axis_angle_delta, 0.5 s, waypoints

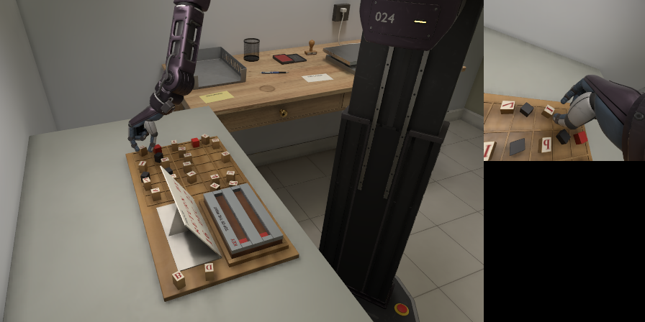R 322 -528 78, 18 9 -98, 46 -89 0, 12, tips 12 22 104, 13 57 105, 5 36 62, -8 33 56, -18 33 50. Base. Camera 874 130 591, -70 -44 -56, -54 84 0

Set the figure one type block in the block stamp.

position: 1.3 0.2 -3.5; rotation: -0.38 -0.46 -0.81 0.7; gripper: 1.2; index: 0.0 0.1 0.0; middle: 0.0 0.0 0.0; ring: 0.0 0.0 0.0; little: 0.0 0.0 0.0
base: 0.0 0.0 0.0
